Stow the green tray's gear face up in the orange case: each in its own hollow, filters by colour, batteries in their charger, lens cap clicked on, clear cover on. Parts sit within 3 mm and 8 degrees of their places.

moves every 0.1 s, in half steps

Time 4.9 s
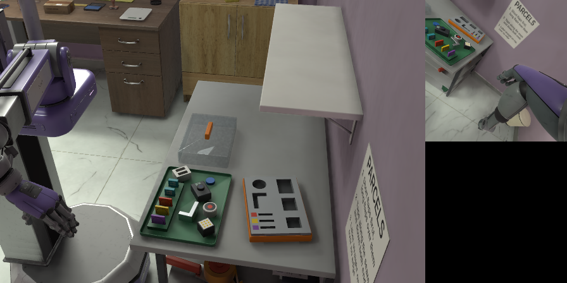C537 R403690423500600500599500485093t515490622i521603619m504605623r487605619l472601598e373642448

R501498502
B500505500
B500518500
B500532500
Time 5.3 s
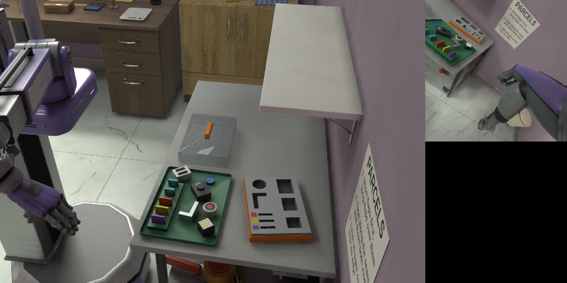C537 R404690427500600500599500486093t515490622i521603619m504605623r487605619l472601598e373642451

R501496508 B500538500
B500532500
B500517500
hold
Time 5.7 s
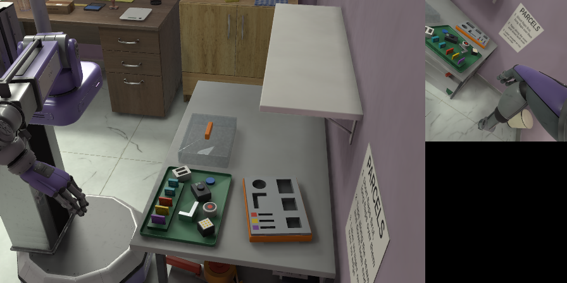C537 R406689439500600500599500486093t515490622i521603619m504605623r487605619l472601598e375642463

hold
hold
hold
hold
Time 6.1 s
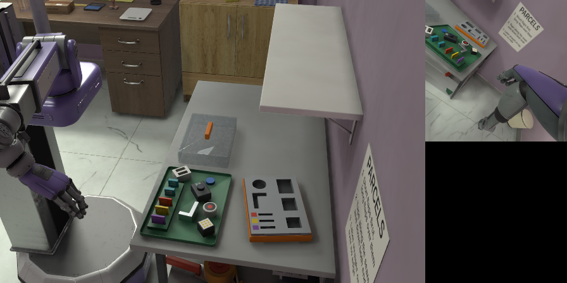C537 R405690438500600500599500486093t515490622i521603619m504605623r487605619l472601598e375642463

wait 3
Ri498500500m500487501r500495501l500499500
Ri496500500m500463495r500474502l501486506
Ri495500500m501441477r501442488l504458504
Rm502447467r503436465l508440486
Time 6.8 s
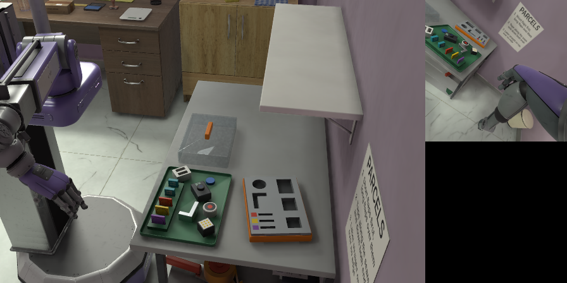C537 R405690438500600500599500486082t515490622i518603619m504570619r487579622l473586604e375642463

Rm502467469r504454461l509447469
Ri499500500r503480468l507470469
Rm501496492
Rr500499495
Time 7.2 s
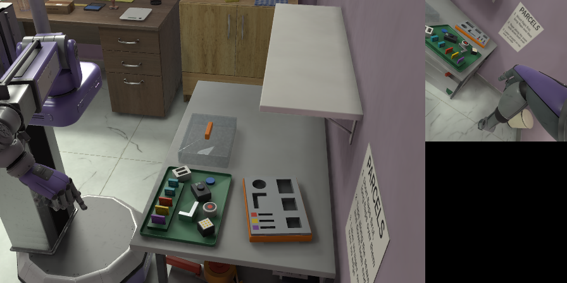C537 R405690438500600500599500486065t515490622i516603619m506537589r491533582l480534576e375642463

R509502509500498500500t500503500i500497501r500499497l501499497
R526512524500496500500t500507500i500494502
R548522540500492500500t500510500i499492502
R565530554500490500500t500511500i499490502l501500499
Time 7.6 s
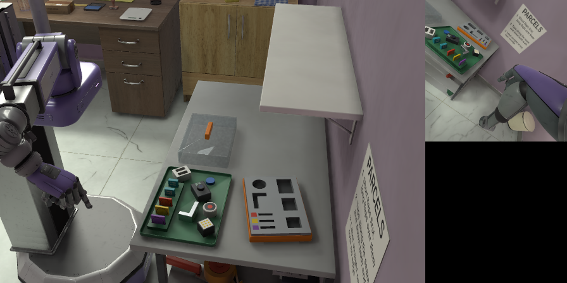C537 R409691440500600500599500487058t515495622i516599620m506537587r491531578l481532571e379644466

R576532563500486500500t500506500i500497501
R582536571500484500500t500508501i500493502m500499498r500500498l501500498
R585538574500484500500t500499500i501505499m500499500r500500499l501500500
R585538574499484498500t500502500i500501500
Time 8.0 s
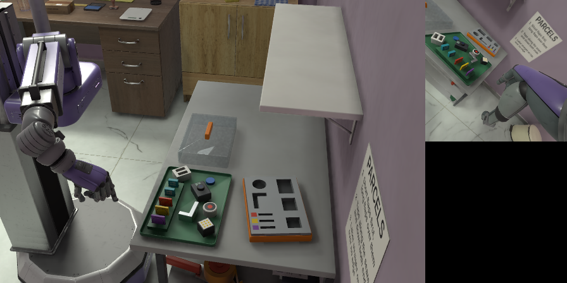C537 R426699455499600500600501498044t515505623i515592622m506536586r491531577l481532570e391650476

R585540574499484498500t500501499i500499500m500500501r500500501
R587540573500484500500t500503500
R586538571502484499500
R587538573502482499500
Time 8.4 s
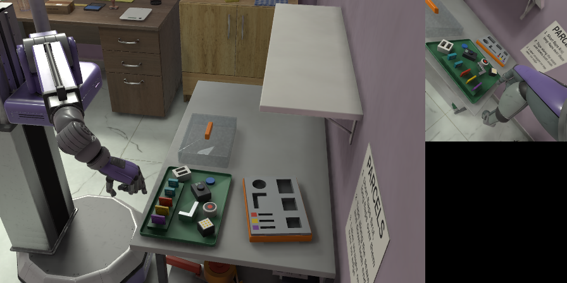C537 R443707469499600500600501509042t515506622i515591622m506536587r491531578l481532571e405656486

R584540572501482497500i500498501
R585540574499484498500
R584538572499484498500
R587538573500484500500
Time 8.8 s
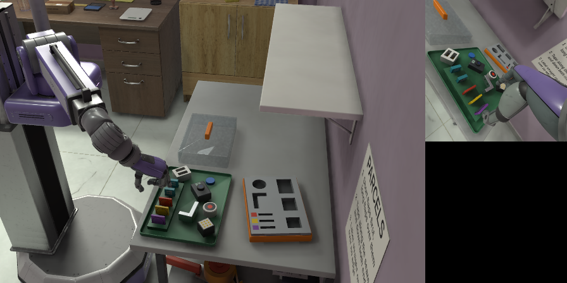C537 R457714481499600500598501519041t515506622i515589622m506536587r491531578l481532571e419662495

R587540573502482499500
R586540571501484497500
R583538570501484497500
R583538570501484497500
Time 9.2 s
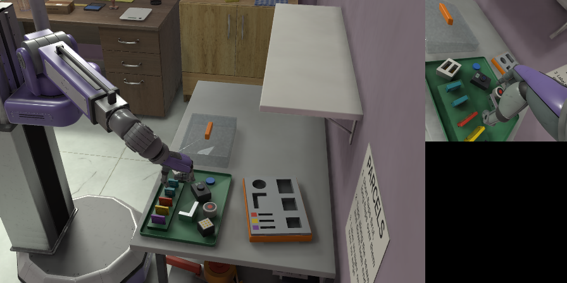C537 R476723498499600500595501532041t515506622i515589622m506536587r491531578l481532571e434669503

R575538561502486499500
R563540553500490500500
R545538537
R524534520501498497500
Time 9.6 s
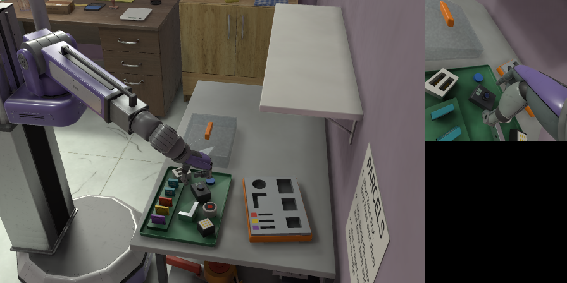C537 R489731508499600500592501539041t515506622i515589622m506536587r491531578l481532571e446676510

R510526507
R503514501
R500504500
hold
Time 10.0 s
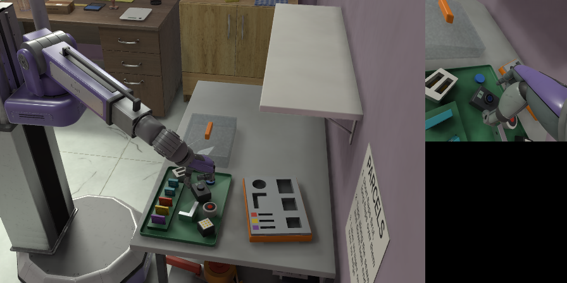C537 R490735509500600500592500539041t515506622i515589622m506536587r491531578l481532571e447679510

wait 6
R498498501
hold
hold
hold
R498516501i500497500
R498532501t500502500i500495501
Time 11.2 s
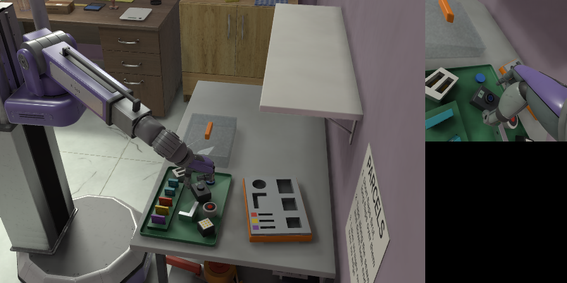C537 R490737509500600500592500539040t515506622i515587622m506536587r491531578l481532571e447679510

R498540501498498501500i500495501
R498532501t500503499i500493500
R498518501
Rt500502500
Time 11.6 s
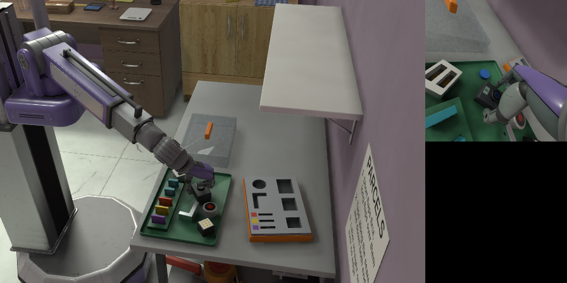C537 R490742509500600500592500540033t515510622i516579623m506536587r491531578l481532571e448685510

Rt499502500i499495500
Rt499503500i499494500
Rt500504500i500494500
Rt500504500
Rt500501500i500501500
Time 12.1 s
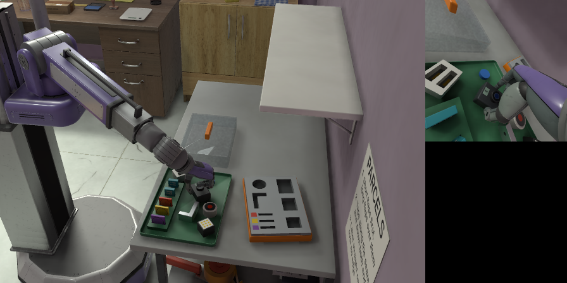C537 R490742509500600500592500540027t515513622i515575623m507536587r491531578l481532571e448685511

Rt501507499i501494500m500500499r500500498l501500499
Rt501514498i501485498m500498496r500499496l502499496
Rt501519496i502479496
Rm500498496r500499496l502499496
Rt502521496i503479496m500498496r500499496l502500496
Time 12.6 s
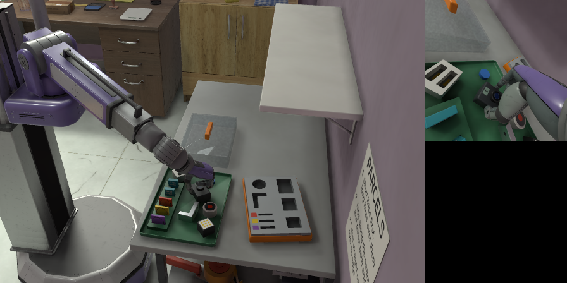C537 R490742509500600500592500540023t515515622i515573623m507534583r491530575l483531566e448685511

Rm500498496r500499496l502500496
Rt501520496m500499496r500499496l501499496
Rm500499496r500499496l501499496
R506490499502502499500m500499496r500499496
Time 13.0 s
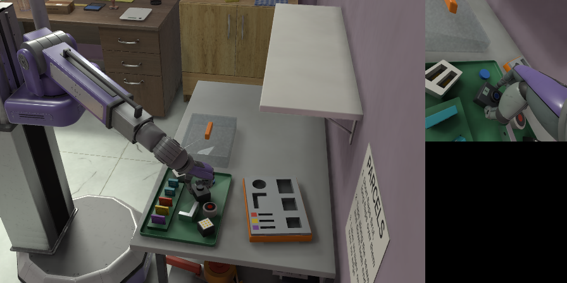C537 R490742509500600500592500540023t515515622i516573623m507533578r492529571l484530561e448685511

R518472501502504499500m500499496r500499496l500500497
R539462500500508500500m500499496r500499496
R566462501500512500500
R589472503500514500500m500500497r500500496l500501499
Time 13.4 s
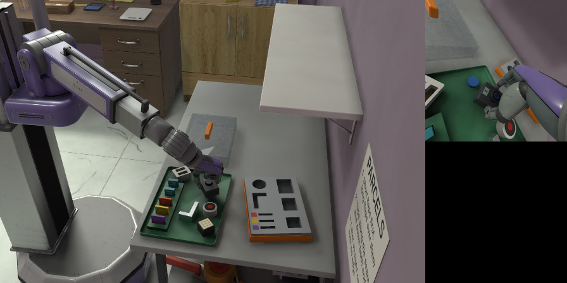C537 R500736509499600500594500534022t515515622i516573623m507531573r492528567l483530558e453680511

R602476503499516498500
R608478503499518498500
R611478504499518498500t502521495m500501498r500501497
R608478503499518498500
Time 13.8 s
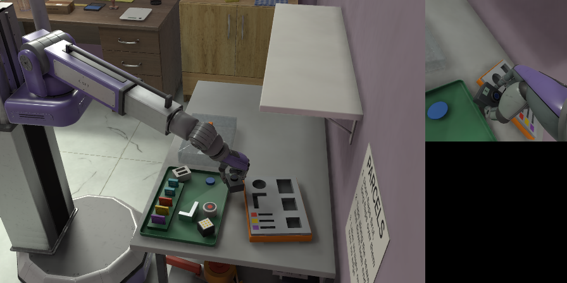C537 R521732510499600500597501523022t515515622i516573623m507532571r492529564l483531557e471677513

R608478503499518498500
R608478503499518498500
R611478504499518498500
R608482503499518498500
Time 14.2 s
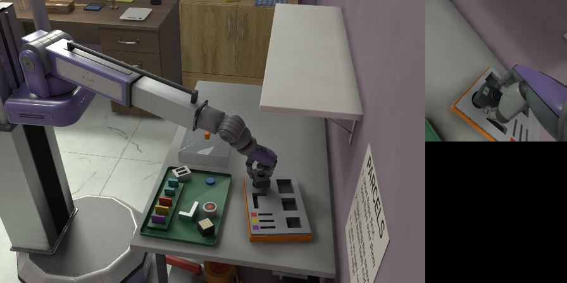C537 R543728511499600500599501511022t515515622i516574623m507532570r492529564l483531557e491674515

R601484501499518498500
R589494503499514498500
R571512502499508498500
R546526501499504498500
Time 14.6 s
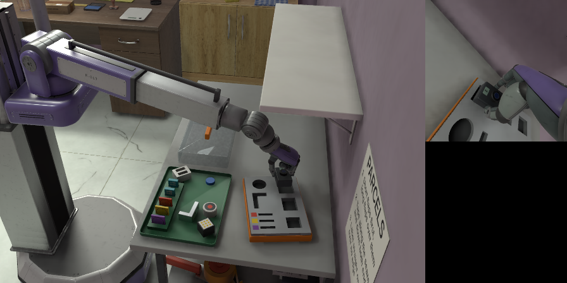C537 R558728511499600500600501503022t515515622i516574623m507532570r492529564l483531557e508674517

R522530499
R504522500
Rt503520496i502479496l501500500
hold
